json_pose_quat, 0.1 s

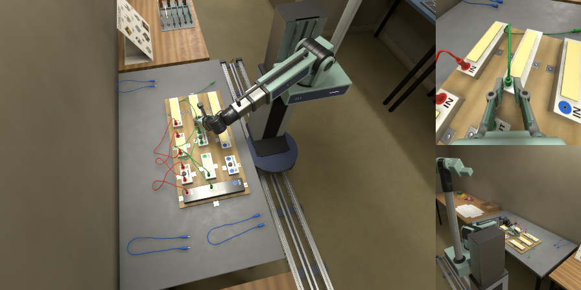R 86 -593 59, -71 -32 -63, -42 91 0, 20. Base. Camera 881 -663 1096, -50 12 -86, 22 98 0
{"arm": {"position": [0.086, -0.593, 0.059], "rotation": [0.419, 0.193, -0.883, 0.089], "gripper": 0.020}, "base": [0.000, 0.000, 0.000]}

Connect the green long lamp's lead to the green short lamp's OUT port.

{"arm": {"position": [0.089, -0.592, 0.062], "rotation": [0.420, 0.193, -0.882, 0.090], "gripper": 0.027}}
